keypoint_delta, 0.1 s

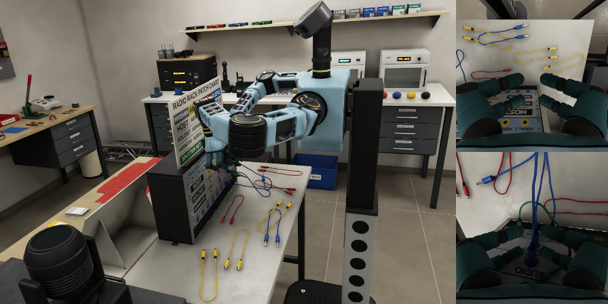R -15 653 1413, 3 98 17, -29 18 -94, 21, tips 19 -19 109, 19 18 109, -19 19 109, -19 -21 109. L -55 500 1047, 19 98 -7, -36 0 -93, 20, tips 19 18 109, 19 -18 109, -19 -18 109, -19 18 109. Base. Camera 1607, -3 38 92, 100 8 0

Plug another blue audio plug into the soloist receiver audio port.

R517476490503501498501501490t500500500i500500499m500500500r500502500 L500500500499500495502500504t500501500i500499500m500499500r500501500
